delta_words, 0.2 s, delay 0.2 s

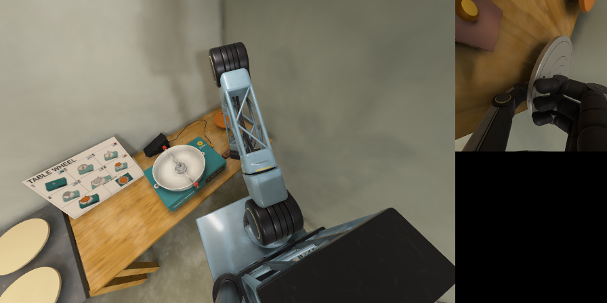R 157 879 683, 34 66 67, 30 -75 59, 0, tips 0 0 176, 30 14 133, 0 15 133, -30 14 132. Camera 1626, 0 81 59, 100 0 0

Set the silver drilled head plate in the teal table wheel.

R right 8 away 17 tipaway 4 tipright 2t500500500i500500500m500500500r500500500
